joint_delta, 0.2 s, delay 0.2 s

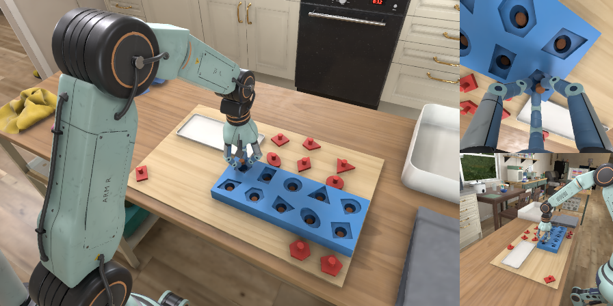R joints 3 17 106 -2 46 -90, 444 -33 869, 0 -4 -100, 3 100 -4, 18, tips 0 -16 146, 15 8 146, -15 8 146. Torso joints 172. Base. Camera -78 -353 1526, 57 40 -71, 50 -86 -8

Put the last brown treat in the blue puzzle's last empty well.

R503504508494488471499t500500500i500500500m501500499 B500500500
